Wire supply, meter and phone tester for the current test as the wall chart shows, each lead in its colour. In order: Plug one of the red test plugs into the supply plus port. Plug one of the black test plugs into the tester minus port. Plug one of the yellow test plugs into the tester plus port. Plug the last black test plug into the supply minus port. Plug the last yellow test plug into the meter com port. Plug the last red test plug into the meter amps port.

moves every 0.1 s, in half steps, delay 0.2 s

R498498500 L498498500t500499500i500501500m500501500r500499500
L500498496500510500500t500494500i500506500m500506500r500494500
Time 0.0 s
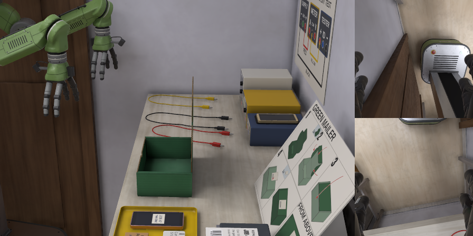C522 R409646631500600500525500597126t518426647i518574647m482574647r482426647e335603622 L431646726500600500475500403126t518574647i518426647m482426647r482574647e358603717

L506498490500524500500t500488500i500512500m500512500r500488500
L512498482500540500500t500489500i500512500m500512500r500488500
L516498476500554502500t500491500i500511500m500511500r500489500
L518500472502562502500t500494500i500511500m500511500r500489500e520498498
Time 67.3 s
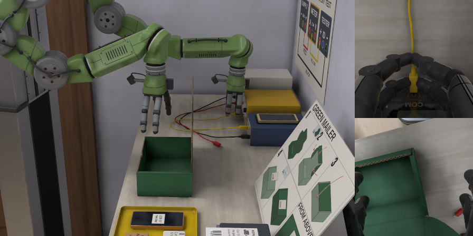C522 R489646599500600500524500597126t518426647i518574647m482574647r482426647e415602589 L557672679493600501507500600000t519501646i518493647m482489645r482511645e484602682

L516494498
L520492498
L522492498
L518494498
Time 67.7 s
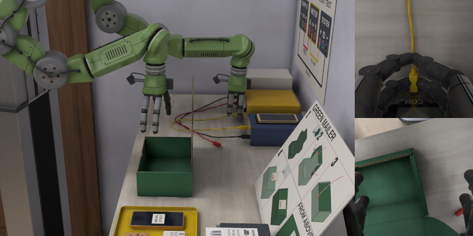C522 R489645599500600500524500597126t518426647i518574647m482574647r482426647e415602589 L558671679493600501507500600000t519501646i518493647m482489645r482511645e487601682

hold
hold
L508492498
L502494498
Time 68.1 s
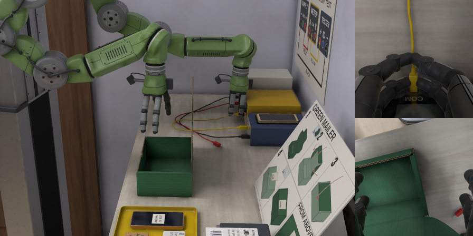C522 R489646599500600500524500597126t518426647i518574647m482574647r482426647e415602589 L559671679493600501507499600000t519501646i518493647m482489645r482511645e488600682

L498496498
L494496500
hold
hold
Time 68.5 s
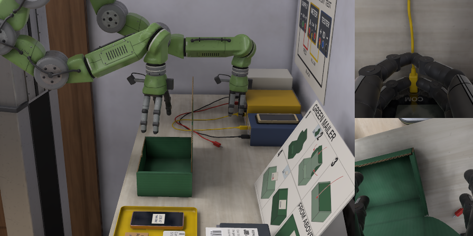C522 R489646599500600500524500597126t518426647i518574647m482574647r482426647e415602589 L559672679493600501507500600000t519501646i518493647m482490645r482511645e486601682

hold
Lt499473481i500541469m500536476r500464476
Lt500493493i500519487m500517491r500483491
Lt500518500i500490498m500491500r500509500
Lt500525500i500478499m500482501r500518501
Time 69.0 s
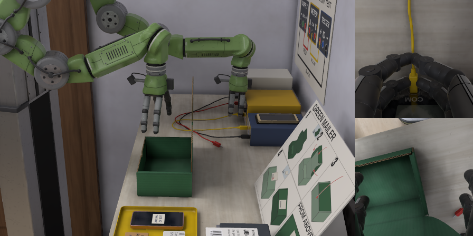C522 R489646599500600500524500597126t518426647i518574647m482574647r482426647e415602589 L559671679494600501507500600000t519501646i518493647m482489645r482511645e486601682

Lt500524501m500480501r500520501
Lt500513501r500514502
Lm500495501r500505501
hold
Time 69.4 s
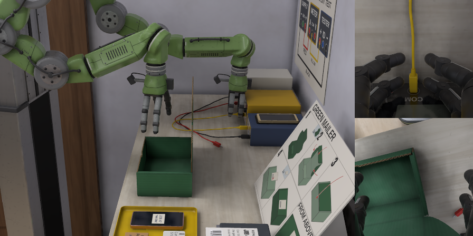C522 R489646599500600500524500597126t518426647i518574647m482574647r482426647e415602589 L559671679494600501507500600031t519524646i518477646m482475646r482525646e485601682

Lr500499500
Lm500501500
hold
L498498498
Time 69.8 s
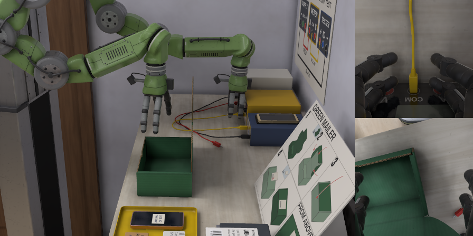C522 R489646599500600500524500597126t518426647i518574647m482574647r482426647e415602589 L559671679494600501507500600042t519529647i518471646m482470647r482530647e485601682

L496492496500502500500
L490482494500508500500
L482470484500516498500
L474464466500524498500e476510488
L466466444500534498500e470514480
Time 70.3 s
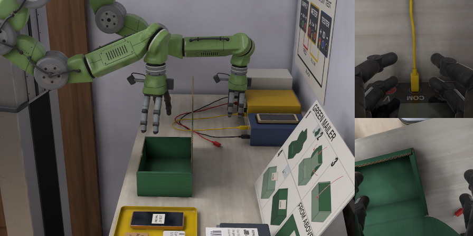C522 R489646599500600500524500597126t518426647i518574647m482574647r482426647e415602589 L558669678494600501510500600042t519529647i518471646m482470647r482530647e485601682

L456474424498540498500e464516474
L450486412498544498500
L450494408498546498500
L451502406498544498500
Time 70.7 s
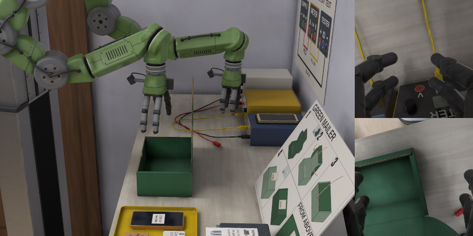C522 R489646599500600500524500597126t518426647i518574647m482574647r482426647e415602589 L551663667497600501533500594042t519529647i518471646m482470647r482530647e477605677

L449506408498542498500
L452508414498540500500
L456508420496538500500
L464508434496530500500
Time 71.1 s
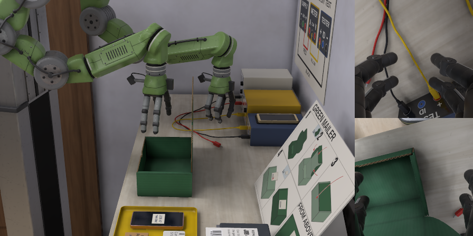C522 R489646599500600500524500597126t518426647i518574647m482574647r482426647e415602589 L541663647500600501562499578042t519529647i518471646m482470647r482530647e468608672

L472506450498522500500
L482504470498514500500
L492502488498506500500
hold
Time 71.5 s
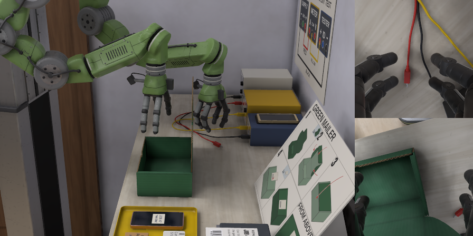C522 R489646599500600500524500597126t518426647i518574647m482574647r482426647e415602589 L533665632500600500578500562042t519529647i518471646m482470647r482530647e465609668

hold
hold
hold
hold
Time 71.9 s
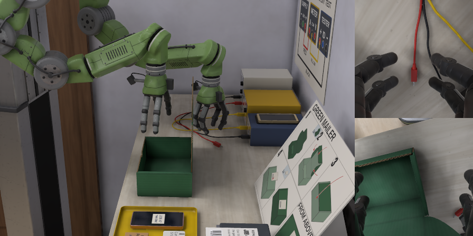C522 R489646599500600500524500597126t518426647i518574647m482574647r482426647e415602589 L532665631500600500580500560042t519529647i518471646m482470647r482530647e464609667

L498498502
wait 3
L500508498502500500500t500495500i500504500m500505500r500495500
L504520492502500502500
L508528490504500502500t500495500i500504500m500505500r500495500
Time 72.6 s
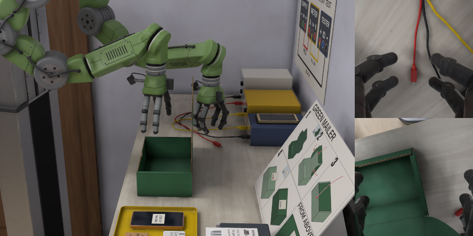C522 R489646599500600500524500597126t518426647i518574647m482574647r482426647e415602589 L532665631500600500580500560042t519529647i518471646m482471647r482529647e464609667

L510532490504500502500t500495500i500504500m500505500r500495500
L506532490t500495500i500504500m500505500r500495500
L502528494t500495500i500504500m500505500r500495500
L500520498t500495500i500504500m500505500r500495500
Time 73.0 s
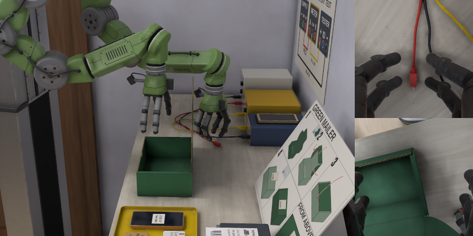C522 R489646599500600500524500597126t518426647i518574647m482574647r482426647e415602589 L534672629498600502580500560029t519522647i518476646m482477647r482523647e467609665

L500514500t500495500i500504500m500505500r500495500
L500506500t500495500i500504501m500505500r500495500
L498504502t500495500i500504500m500505500r500495500
Lt500495500i500505500m500505500r500495500
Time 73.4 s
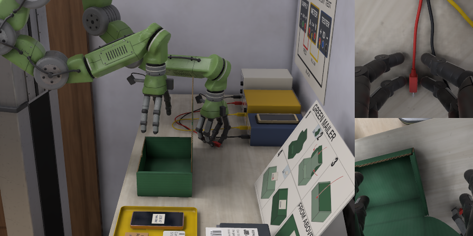C522 R489646599500600500524500597126t518426647i518574647m482574647r482426647e415602589 L535676628498600502580500560018t519515647i518481646m482483647r482517647e469609664

Lt500495500i500505500m500505500r500495500
Lt500495500i500505500m500505500r500495500
Lt500495500i500505500m500501500r500498500
L496504502t500496500i500505500r500500499
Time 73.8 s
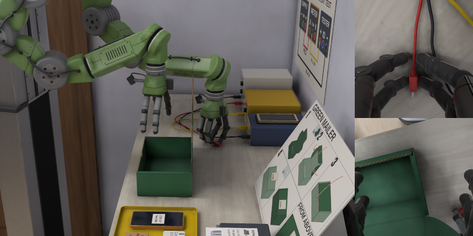C522 R489646599500600500524500597126t518426647i518574647m482574647r482426647e415602589 L535676628499600502580500560007t519509647i518486647m482486647r482513647e468610664

Lt500495500i500505500
Lt500495500i500505500
Li500506499
Lt500496499i500507499r500501500
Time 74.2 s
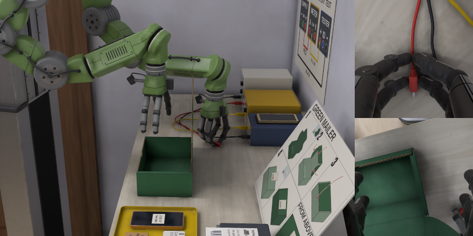C522 R489646599500600500524500597126t518426647i518574647m482574647r482426647e415602589 L535676628499600502580500560000t519504647i518490647m482487647r482513646e468610664

Li500508499
hold
Lt500491496i500511495m500509497r500492497
Lt500479488i500528483m500526487r500474488
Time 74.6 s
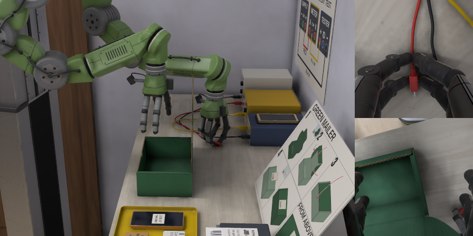C522 R489646599500600500524500597126t518426647i518574647m482574647r482426647e415602589 L535676628498600502580500560000t519504648i518492648m482487647r482514646e469609664

Lt500468478i500542468m500539474r500461475
Lt500467475i500545463m500542468r500458470
Lt500468476i500544464m500542469
hold
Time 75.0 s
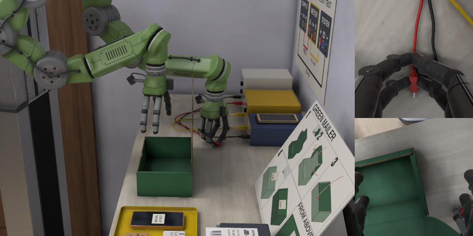C522 R489646599500600500524500597126t518426647i518574647m482574647r482426647e415602589 L535676628498600502580500560000t519501646i518493647m482489646r482511645e469609664

Lr500460471
hold
hold
hold
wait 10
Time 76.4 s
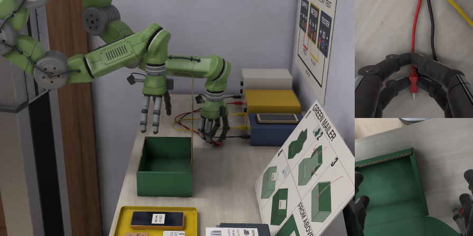C522 R489646599500600500524500597126t518426647i518574647m482574647r482426647e415602589 L535676628498600502580500560000t519501646i518492647m482490646r482511645e469610664

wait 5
L500482512500494500500
L502460526500488500500
L508440546500480500500
L512434564500472500500
L516442582502466502500
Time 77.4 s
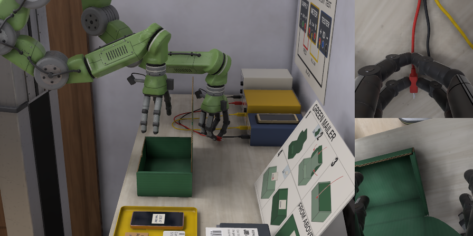C522 R489646599500600500524500597126t518426647i518574647m482574647r482426647e415602589 L536671632498600502576500565000t519501646i518492647m482490646r482511645e468609665

L517458594502464502500
L521474600502462502500
L521486602502462502500
L523496602502462502500e514500532
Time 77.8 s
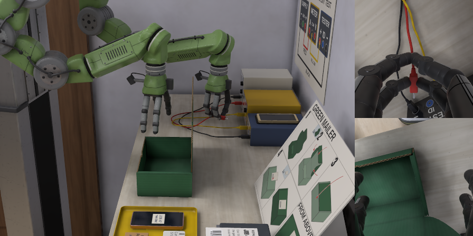C522 R489646599500600500524500597126t518426647i518574647m482574647r482426647e415602589 L539660650497600502557500582000t519501646i518492647m482490646r482511645e468606672

Re502500500 L521506600502462500500e516506532
L523516600502462500500
L523524596502462500500
L524534582500466500500
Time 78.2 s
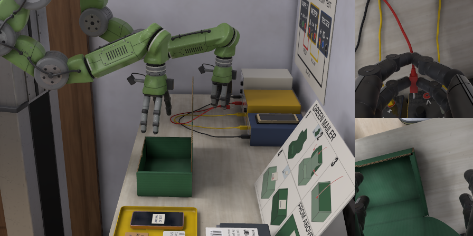C522 R489646599500600500524500597126t518426647i518574647m482574647r482426647e415602589 L545660672496600501532500595000t519501646i518492647m482490646r482511645e471606679

L524540564502472500500
L522538540502480500500
L518532518502488498500
L510518504
